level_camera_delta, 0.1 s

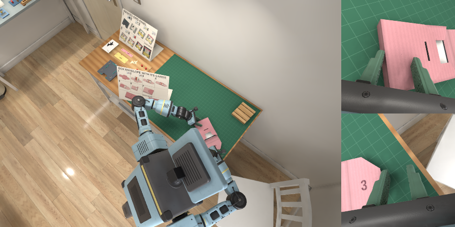R 267 1538 349, 54 80 25, 42 -1 -91, 29. L 134 1545 595, 70 71 -12, 8 -24 -97, 46. Base. Camera 2399, -6 91 40, 100 6 0

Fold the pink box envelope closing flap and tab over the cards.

R499494505501500500501 L499509500501501502498 B500500500
